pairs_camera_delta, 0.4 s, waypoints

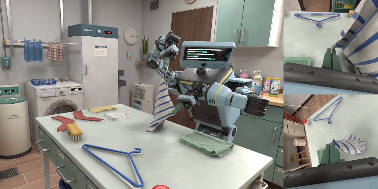R 127 -150 1129, -27 87 -41, -55 21 81, 1. L 177 93 1120, -73 59 -34, -46 -7 88, 2. Base. Camera 1300, 3 -98 -20

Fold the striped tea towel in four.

R: position x=-13 y=-23 z=+17 rotation rx=+2.4 ry=-0.8 rz=+2.1 grip=+2 | L: position x=+10 y=-39 z=-19 rotation rx=-6.0 ry=+8.1 rz=-6.8 grip=-2 | base forward=+0 left=+0 turn_left=+0.0
